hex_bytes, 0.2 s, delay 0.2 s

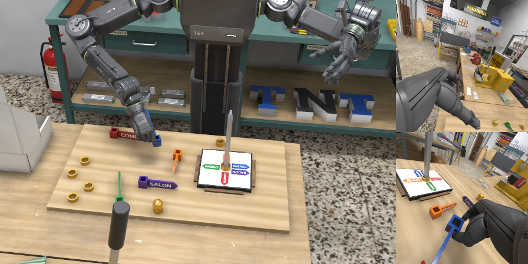R -124 1063 1232, 25 96 9, 33 1 -94, 12, tips 14 22 104, 12 56 105, 5 37 53, -8 35 47, -18 35 43. L 343 658 1084, -82 55 -15, -18 0 98, 81, tips 13 10 103, 18 -89 104, 3 -89 105, -11 -90 102, -24 -88 86. Base. Camera 1154, 2 64 77, 100 -3 0

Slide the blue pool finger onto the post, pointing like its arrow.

7F77EC82478081C9D3FFF7E78027F57FF7F07EB8008008007F48177FA800800800800800800800800800000800800800800800800800800800800800800800800800800800800
